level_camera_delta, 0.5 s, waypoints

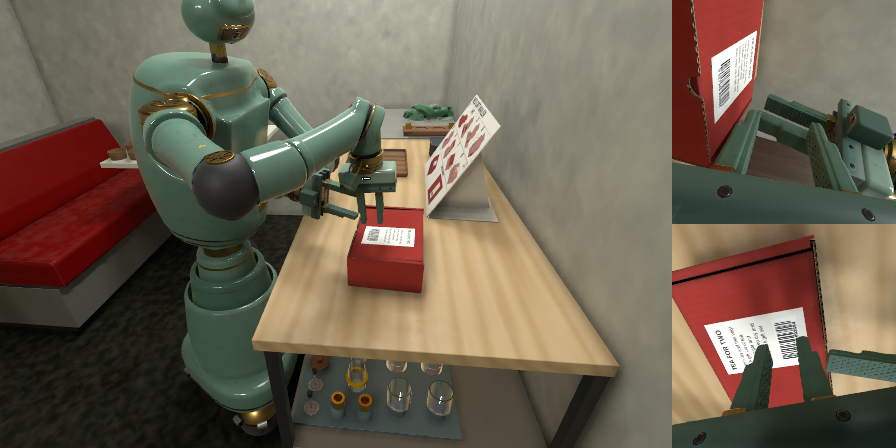R 64 371 674, 10 99 7, -98 9 20, 24. L 26 353 704, 88 12 -46, 12 -99 -3, 44. Base. Camera 1300, -2 50 87, 100 4 0

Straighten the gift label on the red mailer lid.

R488436418506500490520 L513479496500500500500 B500500500
